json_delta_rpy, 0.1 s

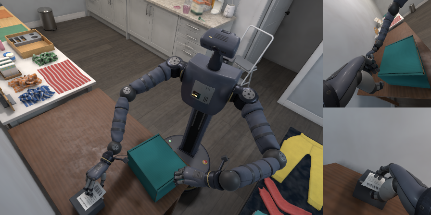R 810 -176 84, 56 26 -79, 83 -14 54, 41, tips 15 19 125, 24 75 125, 6 75 125, -10 40 66, -21 39 60. L 580 153 238, 6 -25 -97, -20 95 -26, 31, tips 15 -24 124, 21 -70 125, 4 -70 126, -13 -71 122, -28 -72 109. Base. Camera 993 201 1057, -63 -32 -71, -55 83 11

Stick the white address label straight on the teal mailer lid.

{"right": {"position": {"x": -1.4, "y": 0.3, "z": 0.6}, "grip": 0.34, "thumb": {"thumb_x": 0.1, "thumb_y": 1.7, "thumb_z": 0.0}, "index": {"index_x": 0.0, "index_y": -1.3, "index_z": 0.0}, "middle": {"middle_x": 0.0, "middle_y": -1.3, "middle_z": 0.0}}}
